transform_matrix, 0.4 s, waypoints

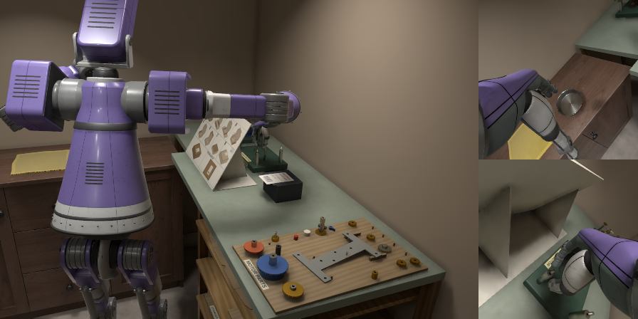R 460 -488 131, 3 1 -100, 78 63 3, 20, tips 15 29 124, 24 64 125, 6 64 125, -10 40 66. L 496 175 245, 0 0 -100, -100 0 0, 96, tips 15 12 123, 21 -106 124, 4 -106 125, -13 -107 122. Base. Camera -1090 -361 725, 92 -2 -39, -1 -100 4
right matrix: -0.626 0.779 0.035 0.460 0.780 0.626 0.011 -0.488 -0.013 0.034 -0.999 0.131; gripper: 0.020; thumb: 0.015 0.029 0.124; index: 0.024 0.064 0.125; middle: 0.006 0.064 0.125; ring: -0.010 0.040 0.066
left matrix: 0.000 -1.000 0.000 0.496 -1.000 0.000 -0.001 0.175 0.001 0.000 -1.000 0.245; gripper: 0.096; thumb: 0.015 0.012 0.123; index: 0.021 -0.106 0.124; middle: 0.004 -0.106 0.125; ring: -0.013 -0.107 0.122
base: 0.000 0.000 0.000

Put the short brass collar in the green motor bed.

right matrix: -0.213 0.976 0.036 0.332 0.977 0.213 0.000 -0.560 -0.008 0.035 -0.999 0.138; gripper: 0.021; ring: -0.010 0.040 0.065
left matrix: -0.001 -1.000 0.000 0.496 -1.000 0.001 0.000 0.175 0.000 0.000 -1.000 0.245
